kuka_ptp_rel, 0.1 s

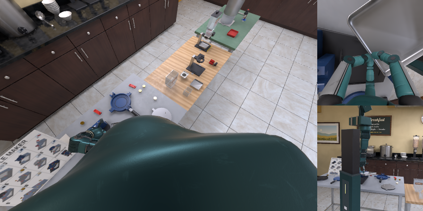R joints -63 14 88 -32 -91 -147, 306 276 119, -6 -36 -93, -94 -29 18, 0, tips 0 -4 150, 10 6 151, -6 3 152. Torso joints 812. Base. Camera 89 -18 885, 41 -13 -90, -30 -95 0

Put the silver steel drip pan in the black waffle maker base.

PTP_REL {A1 -3.43, A2 0.48, A3 0.76, A4 0.68, A5 0.32, A6 -2.53}
GRIP(41.8)
